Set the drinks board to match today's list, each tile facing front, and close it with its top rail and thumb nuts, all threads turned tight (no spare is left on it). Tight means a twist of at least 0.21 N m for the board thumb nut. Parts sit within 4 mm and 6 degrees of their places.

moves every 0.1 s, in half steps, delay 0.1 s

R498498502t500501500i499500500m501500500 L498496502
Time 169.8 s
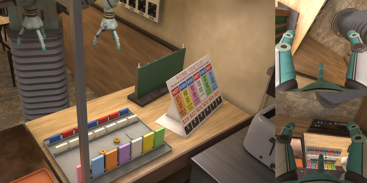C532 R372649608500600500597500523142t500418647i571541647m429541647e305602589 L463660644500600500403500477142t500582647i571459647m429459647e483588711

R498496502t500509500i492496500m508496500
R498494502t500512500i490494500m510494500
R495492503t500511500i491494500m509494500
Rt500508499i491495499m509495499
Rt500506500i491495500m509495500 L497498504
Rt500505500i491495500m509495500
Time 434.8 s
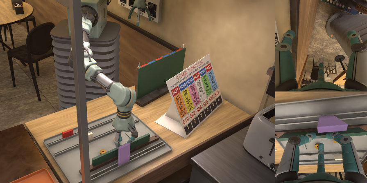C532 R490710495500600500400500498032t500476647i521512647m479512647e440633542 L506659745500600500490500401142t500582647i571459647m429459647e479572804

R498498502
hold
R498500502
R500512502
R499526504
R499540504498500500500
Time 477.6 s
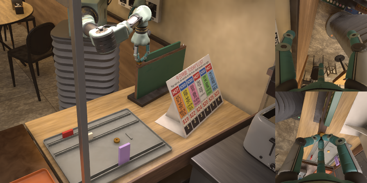C532 R506663606500600500561500421007t500489647i510506647m490506647e465615549 L506660745500600500490500401142t500582647i571459647m429459647e479573804

R498500502500340500500
R496506501500380500500
R498510502500428500500
hold
hold
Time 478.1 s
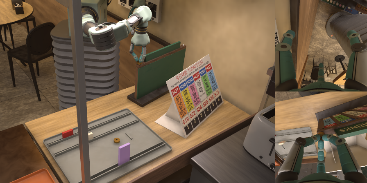C532 R506664606500600501600500500007t500489647i510506647m490505647e464612549 L506660745500600500490500401142t500582647i571459647m429459647e479573804

R496508499
Ri501499500m501501500
hold
Ri501498500
R498508500500508500500t500499500
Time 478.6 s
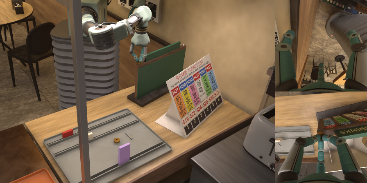C532 R506664606500600500600500506007t500489646i509507646m489505646e465612549 L506660745500600500490500401142t500582647i571459647m429459647e479573804

R498510500500550500500
R498510500500598500500m502501500
R496510499500638500500
R496510499500660500500
R496508501500668500500t500499501
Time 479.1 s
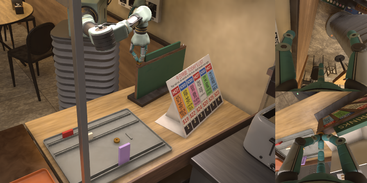C532 R506664606500600500595500470006t500489646i510505646m491505646e465614549 L506660745500600500490500401142t500582647i571459647m429459647e479573804

R496508501502670502500m500501501
R498508502502670500500i500500501m500501501
R498510500502672500500i500500501e508518503
R498510500500672500500
R496510499500672502500t500498501i500501501m499501501
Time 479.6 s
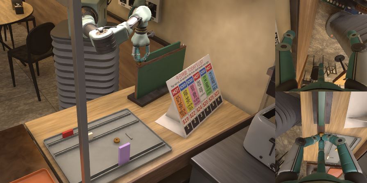C532 R506664606501600500517500402006t500489646i510505646m491506646e466617549 L506660745500600500490500401142t500582647i571459647m429459647e479573804

R498510500500672502500
R498510500500672500500
R498510500500672500500i500502501
R496510499500672500500
R496510499502672500500t500498502
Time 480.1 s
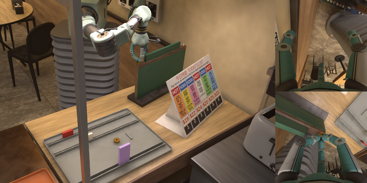C532 R506664606501600500426500432006t500489646i510505646m491506646e467620550 L506660745500600500490500401142t500582647i571459647m429459647e479573804

R496510499502672500500m498500502
R496510499500672500500i500503501
R496510499500672502500
R496510499500672502500
R496510499502664502500t500497501m497500501
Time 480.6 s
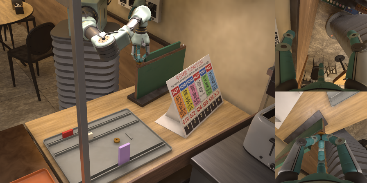C532 R506664606501600499411501546006t500489647i510505647m491506647e469625550 L506660745500600500490500401142t500582647i571459647m429459647e479573804

R496504499502622502500
R496498499502566502500
R496496499500486502500m497500501
R496496499500418500500t500497501m497500501
R498496500500370500500
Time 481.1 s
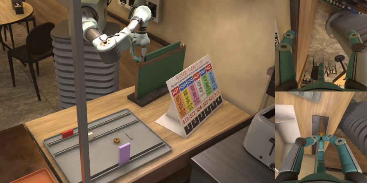C532 R506664606500600500462500592006t500489647i509506647m491506647e470628551 L506660745500600500490500401142t500582647i571459647m429459647e479573804

R498496500500346500500t500499500i500499500m500501500
R498498502500336500500t500501499
R498498502500332500500t500502499i500499499m501501499
R498498502500332500500m501500499
R498496500500332498500
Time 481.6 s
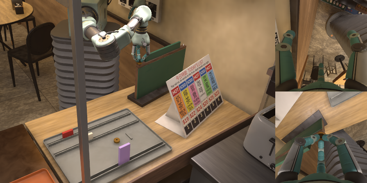C532 R506664606500600500402500521008t500487647i510506647m489506647e468623550 L506659745500600500490500401142t500582647i571459647m429459647e479573804

R496496499500332500500
R496496499500332500500
R496498501500332500500
R498498502502330500500
R498498502502330500500
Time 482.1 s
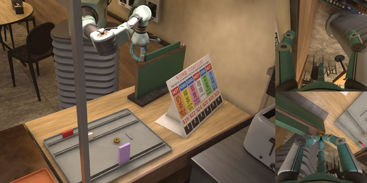C532 R506663606500600499437500422007t500488647i510506646m490506646e467618549 L506659745500600500490500401142t500582647i571459647m429459647e479573804

R498498500500332500500
R498498500500332500500
R498498500500332500500
R498498502500332500500
R498496502500332500500
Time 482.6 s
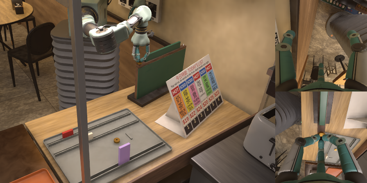C532 R506664606500600500542500409007t500488647i510506646m490506646e465615549 L506660745500600500490500401142t500582647i571459647m429459647e479573804

R498496502500330500500
R498498502500338500500
R498504500500380500500
R498512500500428500500
hold
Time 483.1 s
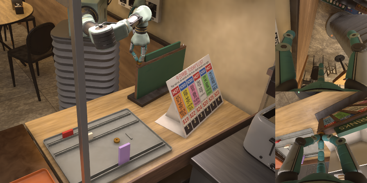C532 R506664606500600500600500492007t500488647i510506646m490506646e465612550 L506660745500600500490500401142t500582647i571459647m429459647e479573804

R498510500
hold
hold
Ri501499501
Rm501500501
R498508500502510500500
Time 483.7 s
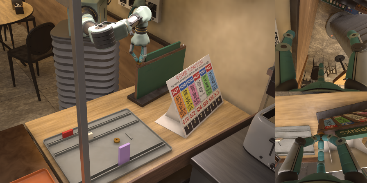C532 R506664606500600500600500506007t500489646i509506646m489506646e465612550 L506660745500600500490500401142t500582647i571459647m429459647e479573804

R498508500502550500500
R498510500500598500500
R498510500500638500500
R498510500500660500500
R498510500500668500500i501501501
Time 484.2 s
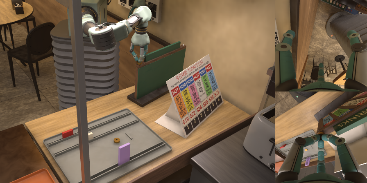C532 R506664606500600500592500460006t500488647i510505647m490505647e465613549 L506660745500600500490500401142t500582647i571459647m429459647e479573804

R498510500500670500500
R498510500500670500500t500501501
R498510500500672500500
R498510500500672500500i501502500
R498510498500672500500
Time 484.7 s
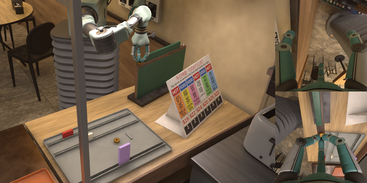C532 R506664606500600500517500402006t500489647i510505647m491506647e466616549 L506660745500600500490500401142t500582647i571459647m429459647e479573804

R496510497500672500500i500501500
R496510497500672500500t500499500m499499500
R496510497500672500500i499499500
R496510497500672502500m498499500
R496510497500672502500t500499500
